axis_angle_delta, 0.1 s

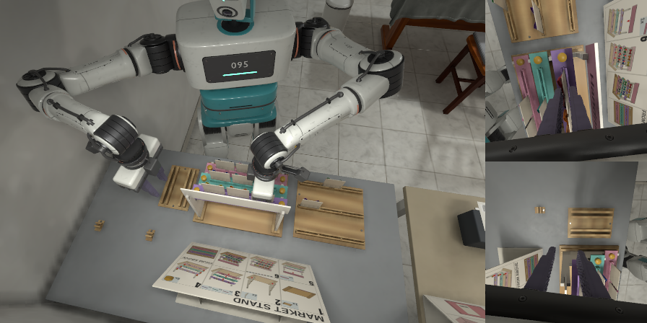R 420 -270 1071, -1 -1 -100, -90 43 0, 40. L 466 27 1020, 0 0 -100, 96 -29 0, 13. Base. Camera 723 -49 1730, -47 4 -88, 12 99 -2

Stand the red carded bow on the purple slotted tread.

right position: 0.0 0.0 0.0
left position: 0.0 0.0 -0.1; rotation: 0.29 -0.07 -0.95 0.1; gripper: 2.0
base: 0.0 0.0 0.0
